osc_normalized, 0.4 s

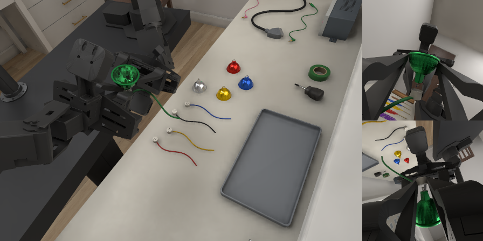R 331 -24 1035, -9 87 -48, -97 3 23, 16. L 338 -15 1065, 15 -81 57, -97 0 26, 49. Camera 602 -264 1366, -34 51 -79, 90 41 -12

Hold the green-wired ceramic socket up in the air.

[-0.003, -0.003, -0.008, -0.005, 0.000, 0.002, 0.81, -0.002, 0.003, -0.014, -0.006, -0.001, -0.002, -0.17]
